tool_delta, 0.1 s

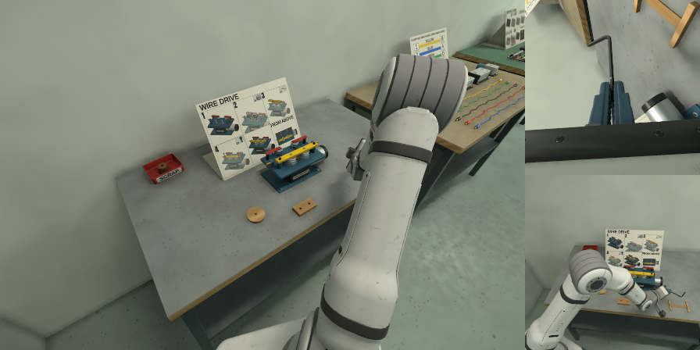R 344 555 714, 25 40 88, -34 89 -31, 4. Base. Camera 696, 0 69 73, 100 0 0

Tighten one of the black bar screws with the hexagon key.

R477491482500489532496
